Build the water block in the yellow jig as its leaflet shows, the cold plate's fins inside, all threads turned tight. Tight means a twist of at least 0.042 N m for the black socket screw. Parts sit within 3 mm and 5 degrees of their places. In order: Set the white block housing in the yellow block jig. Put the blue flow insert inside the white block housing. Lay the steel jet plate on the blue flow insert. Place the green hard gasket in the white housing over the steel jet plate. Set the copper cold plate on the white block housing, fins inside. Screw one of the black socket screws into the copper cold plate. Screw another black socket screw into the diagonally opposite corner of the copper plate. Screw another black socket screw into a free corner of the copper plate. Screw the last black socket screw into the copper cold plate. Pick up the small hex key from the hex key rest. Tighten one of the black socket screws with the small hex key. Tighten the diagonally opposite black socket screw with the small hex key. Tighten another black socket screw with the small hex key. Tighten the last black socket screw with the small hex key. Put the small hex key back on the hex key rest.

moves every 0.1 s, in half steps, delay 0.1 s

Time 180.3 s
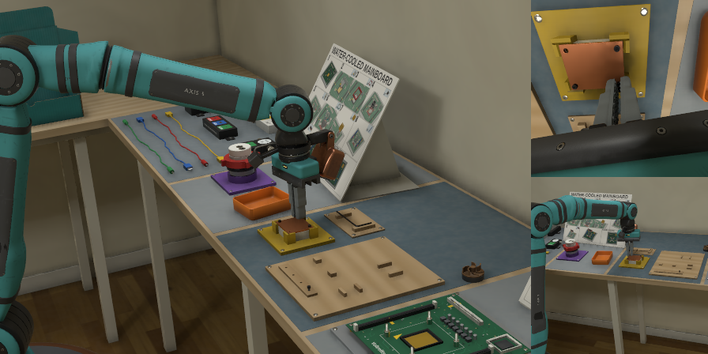C520 R503682676500600500456500590005

R496498500500650500500
R496498501500650500500
R496498500500650500500
R498498500500650500500
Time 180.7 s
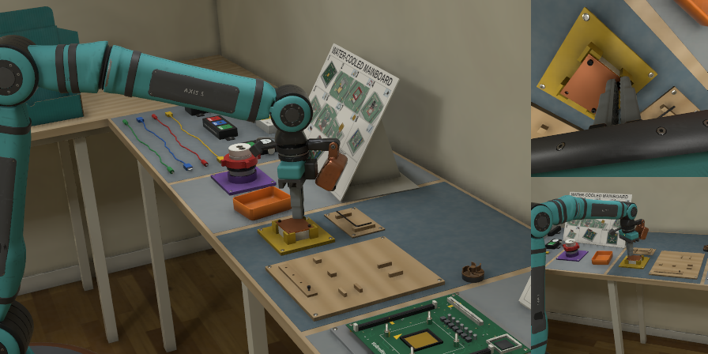C520 R503682676500600500534500594005

R498498501500650500500
R497498500500650500500
R497498500500650500500
R498498499500650500500
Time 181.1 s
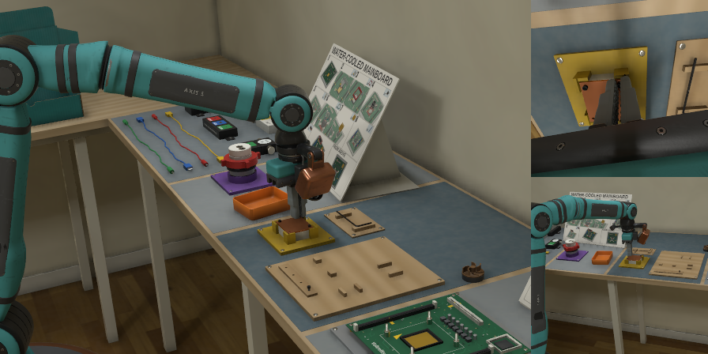C520 R503682676500600500591500541005

R498498499500650500500
R498498500500650500500
R498498500500650500500
R498498501500650500500
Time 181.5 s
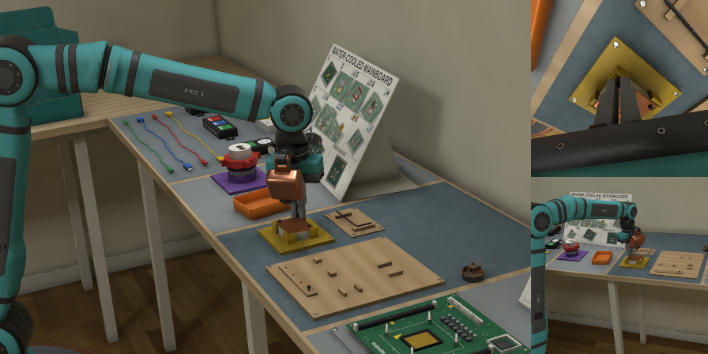C520 R503682676500600500593500462005

R497498499500638500500
R497498500500618500500
R496498499500584500500
R497498501500548500510
